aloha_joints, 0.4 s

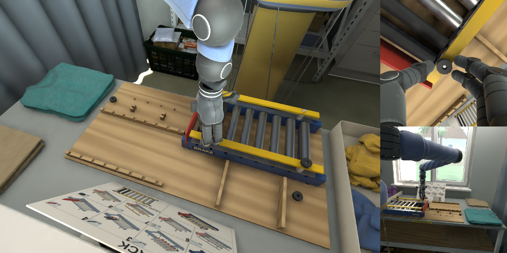R joints 91 43 -108 101 -72 -3 120, 751 -260 135, 0 1 -100, 88 47 1, 33, tips 0 -29 177, 15 27 178, -15 26 178. Torso joints 822. Base. Camera 1105 -225 653, -57 -14 -81, -24 97 0
[1.595, 0.743, -1.893, 1.770, -1.262, -0.048, 2.099, 0.22, 0.000, -0.029, 0.177, 0.015, 0.027, 0.178, -0.015, 0.026, 0.178, 0.822, 0.000, 0.000, 0.000]

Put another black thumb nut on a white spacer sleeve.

[1.637, 0.782, -1.899, 1.805, -1.280, -0.024, 2.042, 0.21, 0.000, -0.028, 0.177, 0.015, 0.027, 0.178, -0.015, 0.027, 0.178, 0.821, 0.000, 0.000, 0.000]
